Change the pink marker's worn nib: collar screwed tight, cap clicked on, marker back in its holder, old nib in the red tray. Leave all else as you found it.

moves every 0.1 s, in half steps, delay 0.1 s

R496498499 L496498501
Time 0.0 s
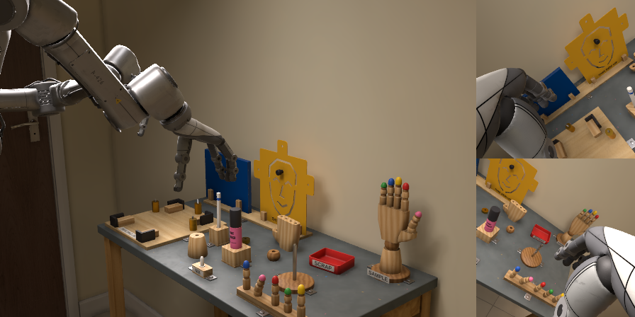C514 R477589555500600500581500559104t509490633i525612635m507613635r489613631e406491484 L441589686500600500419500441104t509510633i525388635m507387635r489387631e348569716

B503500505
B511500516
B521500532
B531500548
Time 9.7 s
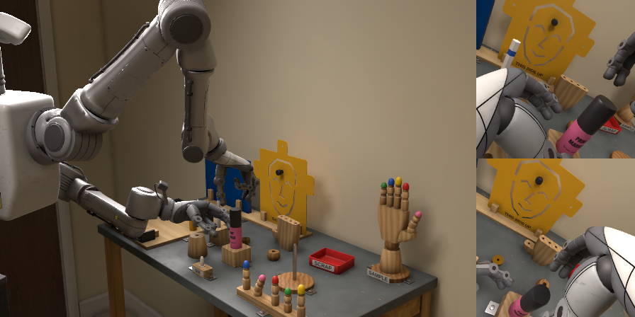C514 R494626634500600500587500549056t513515634i526587636m506587635r489543571e469506567 L485649641575542449443500418056t513486634i525413635m506413635r490457571e361630695

R500518502t501505500i500495500m500495500 L513506494t501495500i500505500m500505500
R502530502 L523512488t501495500
R500538502t501505500i500495500m500495500e536542505 L526514482t501495500i500505500m500505500
R500538502t501504500i500495500m500495500 L524514482t501496500i500505500m500505500
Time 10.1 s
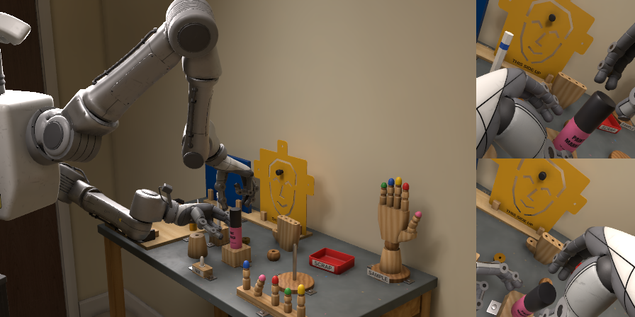C514 R495631635500600500587500549047t513519634i526583636m506582635r489543571e473510567 L489652639575542449443500418047t513481634i525418635m506418635r490457571e363631692

R498534502t501504500i500495500m500495500 L521510484t501496500i500505500m500505500e521496473
R496524499t501504500i500495500m500495500 L514506488t501496500i500505500m500505500
R496516499t501504500i500494500m500495500 L508504491t501496500i500505500m500505500
Rt501504500i500494500m500495500 Lt501496500i500505500m500505500
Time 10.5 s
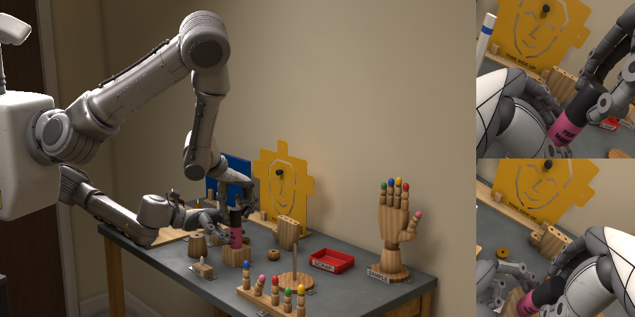C514 R495638635500600500587500549037t514523634i526577636m506576635r489543571e479518568 L493654636575542449443500418037t514477634i525424635m506424635r490457571e367631686

Rt501505500i500494500m500495500 Lt501496500i500505500m500505500
Rt501505500i500494500m500495500 Lt501496500i500505500m500505500
Rt500500499i500494500m500495500 L498498500t501496500i500506500m501500500
Rt500499500i500497500m500495500 Lt500492498i500505498m500504498r500500499
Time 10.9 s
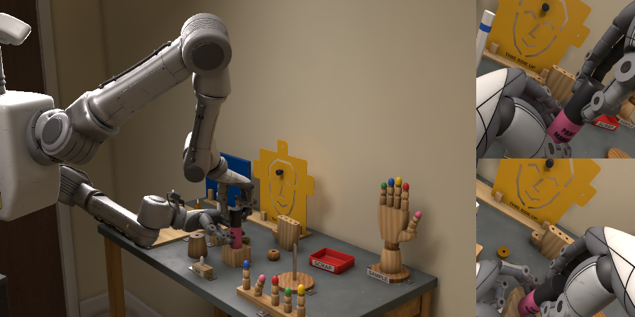C514 R495638635500600500587500549027t515527635i526570636m506570636r489543571e480519568 L494654636575542449443500418029t515473634i526428636m506428636r490457571e367631685

Rt502519495i499492497m500493497r500501499 Lt503474492i498512496m500512495r500500497
Rt505538486i498485494m500487493r500500497 Lt505458482i497520492m499520491
Rt507549477i497479491m499481489 Lt506454478i497523491m499522490r500500497
Rt506545479i496478491r500500497 Lt506455478i497524490m499523489r500500497
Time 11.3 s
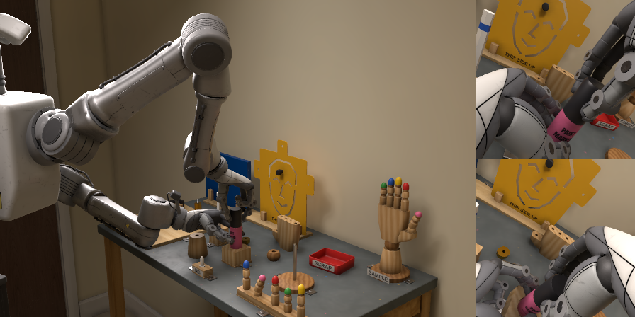C514 R495638635500600500587500549023t515529634i526568635m507569635r489543569e480519567 L494654636575542449443500418025t515471634i526430635m507430635r490457569e367631685

R498490500t505544480m499479490r500500497 Lt506455478r500500497
R498486498t505543480r500500497 Lt506456478r500500497
R498482500t505543480r500501497 Lt506456478r500500497
R498478500t505543480r500501497 Lt506456479m496524489r500499497
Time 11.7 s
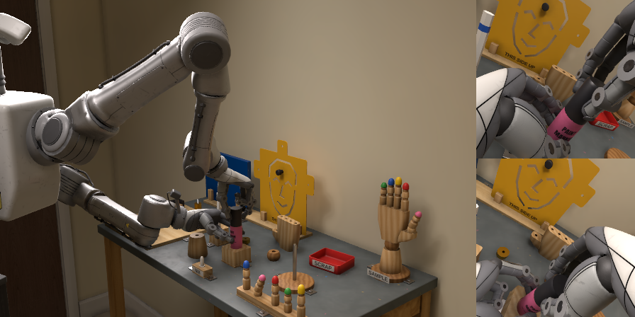C514 R495637635500600500587500550022t515530634i526568635m505568635r489543565e480518567 L494654636574542448443500418024t515470633i527430635m510429635r490457565e367631685

R498474502t505543480r500501497 Lt506456479r500499497
R498476500t505542480m501480490r500501497 Lt506456478
R496482497t505542480 Lt506455478r499499498
R496488497t505542481r500501498 Lt506455478
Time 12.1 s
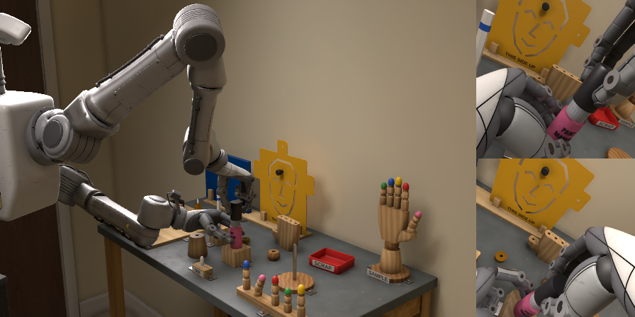C514 R495633635500600500587500549022t515530634i526568635m507569635r489545561e476514567 L494654636575542449443500418024t515470634i527430635m508429635r489456562e367631685

Rt505543481r500502499 Lt506455478r500498499
Rt505543480 Lt507455478r500498499
Rt505543480 Lt507455478
Rt505543480 Lt507455478
R496494499t504540483i497479492m498481491 Lt507455478
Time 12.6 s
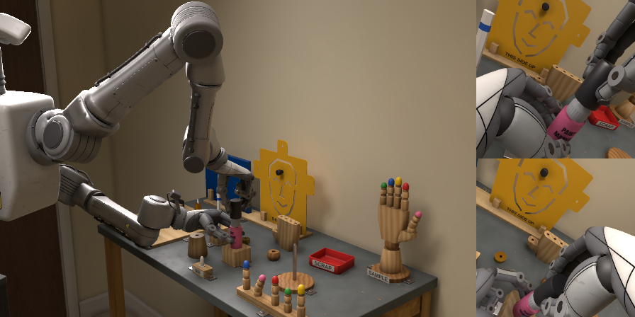C514 R495632635500600500587500549023t515530634i526568635m508569635r489547560e476513567 L494654636575542449443500418024t515470634i527430635m508429635r489453560e367631685

R496482499t503535487i497482494m498484493 Lt507455478
R496468499t503531489i497484495m498486494e475468505 Lt507455478i495524490
R498446500t502528490i497486495m500487494e454448506 Lt507455478
R500430498500498500500t502526491i497486495e439438501 Lt507455478
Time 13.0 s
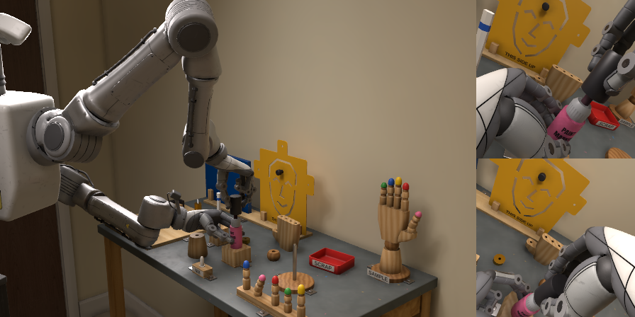C514 R495628635500600500587500550023t515530634i526568636m506569635r489547560e473509567 L494655636575542449443500418024t515470634i526430635m508429635r489453560e367631685

R509432494500492500500t502525492i497487495m500488495e445452479 Lt507455478i496525490
R521452486500490500500t502524493i497488496m499488495e467480467 Lt507455478m498523489
R538508481500490500500t502523493m499489496 Lt507455478
R549560477500490500500t502523493 Lt507455478
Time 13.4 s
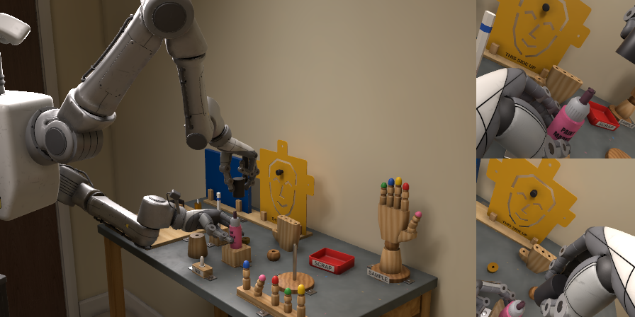C514 R498616633500600501584499554023t515529634i526568635m506569635r489547560e462500563 L494654636575542449443500418024t515470634i524429635m506430635r489453560e367631685

R553590475498492500500t501523493m500490496 Lt507456478
R553590475500492498500t501522494 Lt507456478
R550588475500492498500t501522494i498489497 Lt507455478
R548588474500492498500t501522494 Lt506455478
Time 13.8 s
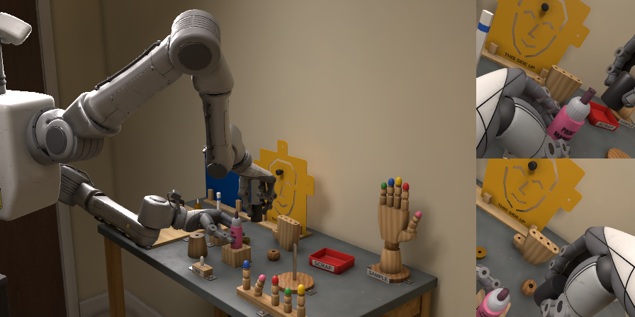C514 R510635629500600500580500559023t515529634i526568635m506569635r489547560e475517555 L494654636575542449443500418024t515470634i524429635m506430635r489453560e367631685

R550588475500492500500t501522493 Lt506455478
R549586477500492500500t501522493 Lt506455478
R544580480500494498500t501522493 Lt506455478
R536572482500496498500t501522494i498488496 Lt506455478
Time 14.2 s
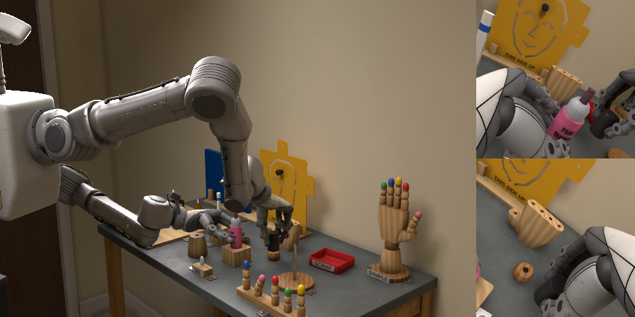C514 R522656623499600500576501564023t515529634i526569636m506569635r489547560e485545544 L494654636575542449443500418024t515470634i524429635m506430635r489453560e367631685

R523554488t501521494e506586469 Lt506455478
R509534496500498498500t501521494e503562482 Lt506456478
R500516498t501522493 Lt506456478
Rt501522493 Lt505456478m500522490
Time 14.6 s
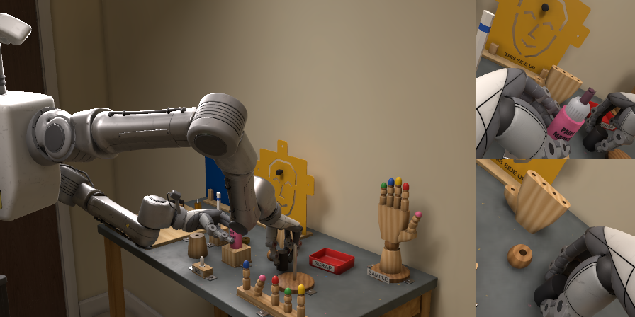C514 R525665622500600500575500566023t515529634i526568635m506569635r489547560e486558540 L494654636575542449443500418024t515470634i524429635m506430635r489453560e367631685

Rt501522493 Lt505455478
Rt501522493 Lt505456479
Rt501516495i498492497m500493497 Lt505456479
Rt500506499i499497499m500497499 Lt505455479
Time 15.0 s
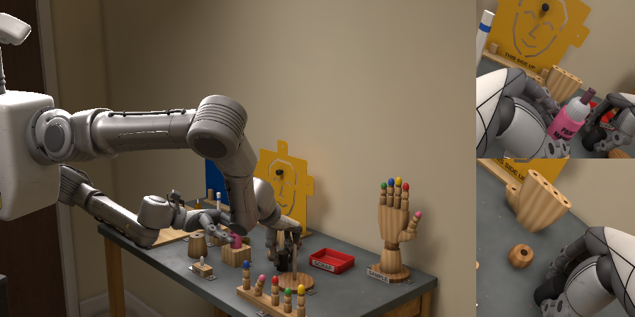C514 R525665622500600500575500566023t515529634i526568635m506569635r489547560e486558540 L494654636575542449443500418024t515470634i524429635m507430635r489453560e367631685

R496496497500502500500t500499500i500501500m500501500 Lt505455479
Lt505455479
R498498498500502500500i500501500m500501500 Lt505455479
Rt500500499i500501500m500501500 Lt505455479
R496494499500502500500t500498500i500503500m500503500 Lt504455478
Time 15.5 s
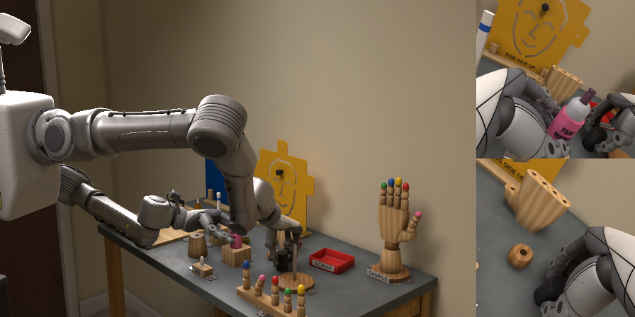C514 R525665622500600500576500565027t515527634i526570636m506571635r489547560e486558540 L494654636575542449443500418024t515470634i524429635m507430635r489453560e367631685

R496482499t499494500i500509500m500508500r500499503 Lt504455478
R496466499t499492500i500511500m500510500r500497506 Lt504455478
R498444498t499491500i499511500m501510500r500497507 Lt504455478
R498424498t499495500r500498507 Lt504455478
